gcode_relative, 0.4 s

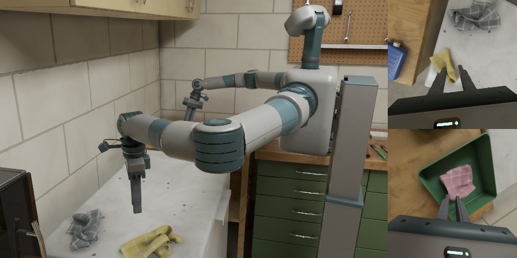R 770 -472 88, 21 25 -95, 40 86 32, 19. L 474 520 143, 0 0 -100, 64 -77 0, 39. Base. Camera -34 1243 665, 38 -87 -30, -91 -40 1

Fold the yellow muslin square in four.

T1 G91 G1 X-8.2 Y4.5 Z34.4 A-4.5 B2.8 C-6.9 S23.0
